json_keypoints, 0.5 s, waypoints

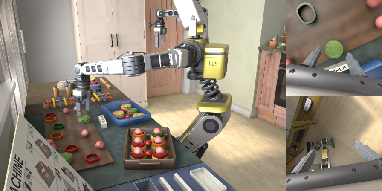R 349 -307 311, 0 0 -100, 0 -100 0, 110. L 489 430 69, 9 1 -100, 9 -100 0, 69. Base. Camera -219 1364 502, 37 -88 -30, -92 -38 -2
{"right": {"points": [349.0, -307.5, 430.8, 349.1, -242.5, 310.8, 349.1, -372.5, 310.8]}, "left": {"points": [478.8, 429.6, 188.5, 493.1, 385.9, 69.0, 485.3, 474.7, 68.9]}, "base": [0.0, 0.0, 0.000]}

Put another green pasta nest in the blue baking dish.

{"right": {"points": [349.2, -307.5, 430.7, 349.2, -242.5, 310.8, 349.2, -372.5, 310.7]}, "left": {"points": [479.0, 428.6, 153.4, 493.5, 389.8, 33.8, 486.5, 469.7, 34.0]}}
